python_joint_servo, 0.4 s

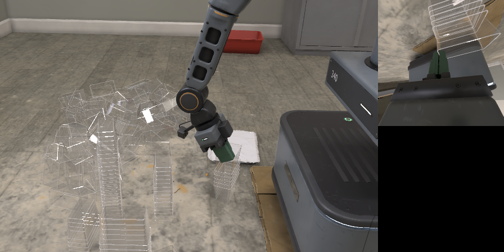R joints 19 82 81 -6 47 8, 391 -127 159, -49 8 -87, -36 -93 12, 0. Torso joints 54. Camera 491 752 681, 0 -90 -44, -100 -1 2
arm.servo_j([0.334, 1.425, 1.415, -0.098, 0.829, 0.147])
arm.gripper.move(0.000)
torso.move(0.054)

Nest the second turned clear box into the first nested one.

arm.servo_j([0.333, 1.507, 1.332, -0.098, 0.827, 0.148])
